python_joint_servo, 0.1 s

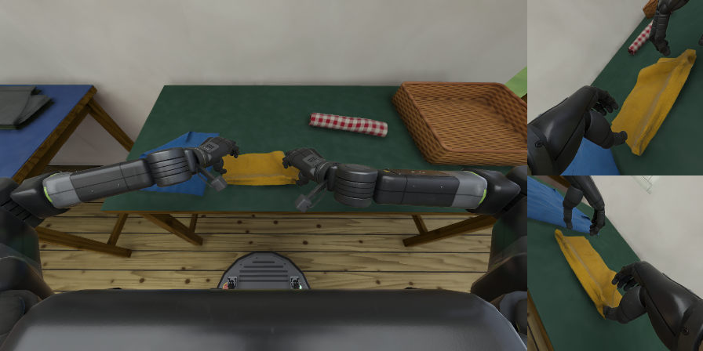R joints 70 54 -89 140 18 -64 66, 388 -92 871, 25 9 -96, 82 50 26, 46, tips 15 16 125, 21 77 125, 4 77 125, -12 78 121, -27 80 109. L joints 62 55 -77 132 25 -60 56, 431 110 870, 25 -9 -97, -84 49 -26, 47, tips 15 -15 125, 21 -77 125, 4 -78 125, -12 -78 121, -27 -80 109. Torso joints 257. Base. Head 0 54. Camera 98 0 1331, 52 0 -85, 0 -100 0
right.servo_j([1.214, 0.937, -1.559, 2.438, 0.316, -1.120, 1.157])
right.gripper.move(0.046)
right.move_thumb(0.015, 0.016, 0.125)
right.move_index(0.021, 0.077, 0.125)
right.move_middle(0.004, 0.077, 0.125)
right.move_ring(-0.012, 0.078, 0.121)
right.move_little(-0.027, 0.080, 0.109)
left.servo_j([1.085, 0.953, -1.347, 2.310, 0.434, -1.041, 0.975])
left.gripper.move(0.047)
left.move_thumb(0.015, -0.015, 0.125)
left.move_index(0.021, -0.077, 0.125)
left.move_middle(0.004, -0.078, 0.125)
left.move_ring(-0.012, -0.078, 0.121)
left.move_little(-0.027, -0.080, 0.109)
torso.move(0.257)
base.move(0.000, 0.000, 0.000)
head.move(-0.001, 0.949)

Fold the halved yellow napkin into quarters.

right.servo_j([1.300, 0.968, -1.590, 2.385, 0.518, -0.950, 0.971])
right.gripper.move(0.047)
right.move_thumb(0.015, 0.016, 0.124)
right.move_index(0.020, 0.078, 0.125)
left.servo_j([1.186, 0.957, -1.391, 2.201, 0.676, -0.886, 0.738])
left.move_little(-0.028, -0.080, 0.109)
torso.move(0.259)
